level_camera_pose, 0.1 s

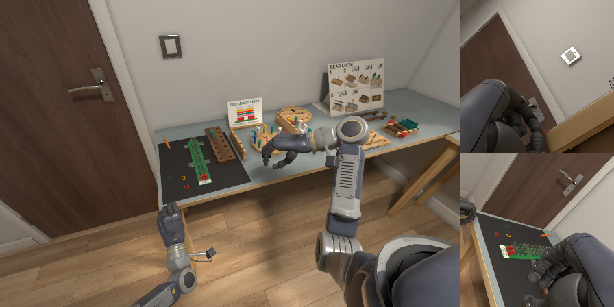R 132 425 444, -32 94 13, -87 -35 34, 14, tips 15 32 124, 21 62 126, 3 61 125, -13 62 122, -27 64 110. L -202 595 404, -31 21 93, 7 98 -20, 0, tips 17 -40 107, 19 -51 108, 7 -44 75, -10 -40 66, -22 -39 60. Base. Camera 597, 0 65 76, 100 0 0
R533606361468594513413465534014t500500500i500500500m500500500r500500500l500500500 L450649351469521593507598480000t500500500i500500500m500500500r500500500l500500500 B500500500

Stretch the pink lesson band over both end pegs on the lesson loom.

Rt500501500 L450647352470528591509596473001t501494496i501507496m500500497r500500497l501499497
